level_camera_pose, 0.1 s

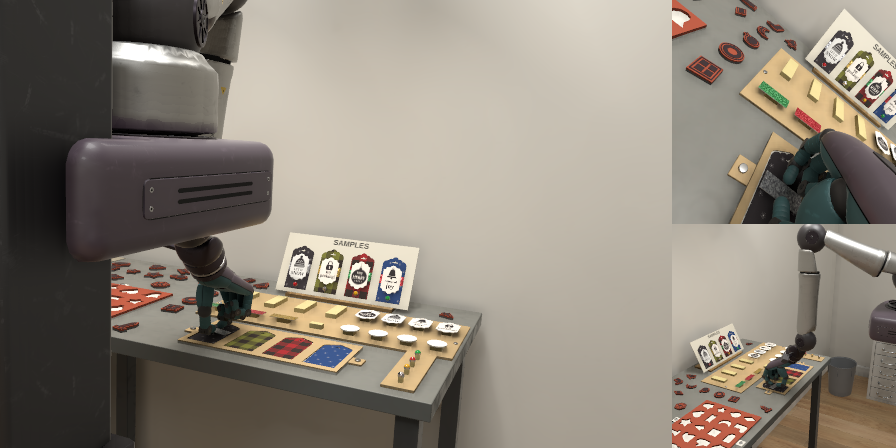R -183 349 1006, 0 100 0, 38 1 92, 5, tips 18 32 107, 18 62 108, 7 44 71, -10 41 63, -21 40 57. Base. Camera 348, 1 15 99, 100 -6 0
R454587501500600500538501592005t500500500i500500500m500500500r500500500l500500500 B500500500

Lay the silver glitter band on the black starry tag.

R454587501500600500538501592011t500496501i500503500
